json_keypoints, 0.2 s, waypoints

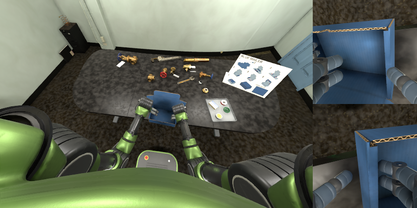R 454 -118 791, 12 23 -97, 6 97 24, 34, tips 0 -26 146, 12 25 147, -12 25 147. L 463 88 863, 13 -40 -91, 32 88 -34, 60, tips 0 39 146, 12 -38 147, -12 -38 146. Base. Camera 98 9 1644, 50 6 -86, 13 -99 0
{"right": {"points": [439.6, -145.8, 907.0, 452.3, -144.6, 784.6, 455.4, -92.1, 797.4], "thumb": [0.0, -26.0, 145.5], "index": [11.5, 25.3, 146.8], "middle": [-11.5, 25.3, 146.6]}, "left": {"points": [448.1, 135.5, 972.2, 476.0, 122.9, 849.5, 450.6, 52.4, 876.9], "thumb": [0.0, 39.1, 145.5], "index": [11.5, -38.2, 146.5], "middle": [-11.5, -37.5, 146.4]}, "base": [0.0, 0.0, 0.000]}

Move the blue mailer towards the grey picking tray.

{"right": {"points": [427.2, -143.7, 910.3, 444.9, -142.8, 788.6, 447.4, -90.0, 801.5], "thumb": [0.0, -25.4, 145.5], "index": [11.5, 24.8, 146.8], "middle": [-11.5, 24.6, 146.6]}, "left": {"points": [448.8, 150.7, 961.9, 466.6, 149.8, 836.7, 456.7, 74.2, 861.4], "thumb": [0.0, 39.0, 145.6], "index": [11.5, -38.3, 146.4], "middle": [-11.5, -37.9, 146.4]}, "base": [0.1, 0.0, 0.000]}
